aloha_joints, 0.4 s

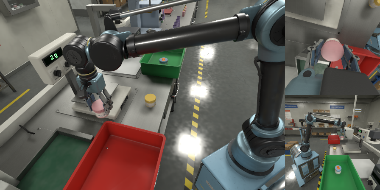R joints -57 18 98 0 89 101, 641 576 170, 0 0 -100, -70 -71 0, 66. Camera 138 588 636, 68 -28 -67, -45 -89 -8
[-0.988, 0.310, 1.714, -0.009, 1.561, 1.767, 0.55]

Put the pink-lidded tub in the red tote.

[-1.128, 0.218, 1.758, -0.003, 1.566, 1.907, 0.51]
